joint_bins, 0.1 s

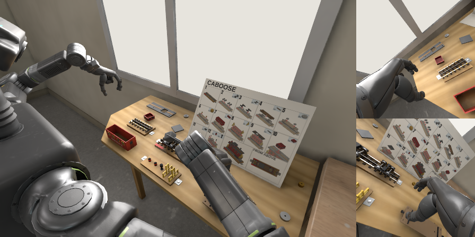R joints 82 76 -79 140 53 -78 69, 385 -263 91, 0 0 -100, 100 -4 0, 72, tips 15 3 124, 24 91 125, 6 90 125, -10 40 66, -22 40 60. L joints 81 77 -56 120 74 -83 41, 441 344 197, 0 0 -100, -100 0 0, 60, tips 15 -9 124, 24 -84 125, 7 -84 126, -10 -40 66, -21 -39 60. Torso joints 264. Base. Camera 26 -451 586, 62 55 -56, 65 -76 -3

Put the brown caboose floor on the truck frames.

124 140 127 128 127 138 122 192 128 128 128 128 128 128 128 128 128 128 128 128 128 128 128 128 128 128 128 128 128 128 160 128 128 128 128 128 128 128 128 128 128 128 128 128 128 128 128 128 128 128
